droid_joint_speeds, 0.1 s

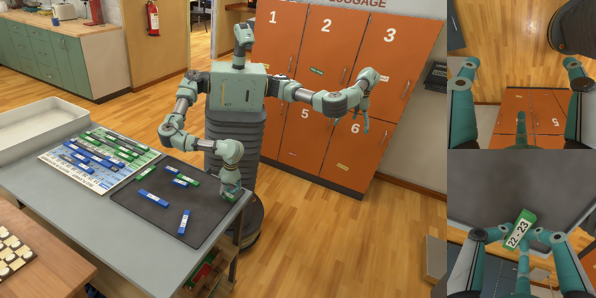R joints 73 17 -83 93 -144 113 74, 489 -32 39, 0 0 -100, -81 59 0, 16, tips 0 -24 147, 7 10 142, -7 10 142. L joints 99 22 71 114 32 125 87, 183 582 255, 0 0 -100, 0 -100 0, 142, tips 0 82 147, 71 -41 147, -71 -41 147. Torso joints 353. Base. Camera 1407 -108 904, -83 4 -56, 1 100 6

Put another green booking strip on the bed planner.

[0.12, 0.27, 0.04, 0.38, 0.09, 0.14, 0.04, 0.99, 0.000, 0.000, 0.000, 0.021, -0.012, 0.000, -0.013, -0.012, 0.002, 0.00, 0.00, 0.00, 0.01, 0.00, 0.00, 0.00, 0.00, 0.000, 0.000, 0.000, 0.000, 0.000, 0.000, 0.000, 0.000, 0.000, 0.000, 0.000, 0.000, 0.00]
